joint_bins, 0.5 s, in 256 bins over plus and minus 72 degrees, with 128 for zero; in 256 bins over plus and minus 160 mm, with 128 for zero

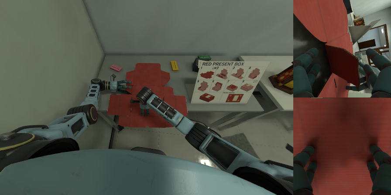R joints 31 -3 -60 78 15 -89 51, 436 65 800, 21 3 -98, 97 13 21, 106, tips 18 -61 131, 19 61 131, -19 61 131, -19 -61 131. L joints 33 13 18 37 74 -93 51, 552 204 853, 24 -94 -25, -28 -31 91, 90, tips 19 53 131, 19 -53 131, -19 -53 131, -19 53 131. Torso joints 746. Base. Head 8 58. Camera 120 11 1432, 53 7 -85, 14 -99 0

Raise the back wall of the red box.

128 128 128 127 128 128 128 234 128 128 128 128 129 128 128 128 128 128 128 128 119 119 126 147 126 133 128 205 128 128 128 128 128 128 128 128 128 128 128 128 128 128 128 128 128 128
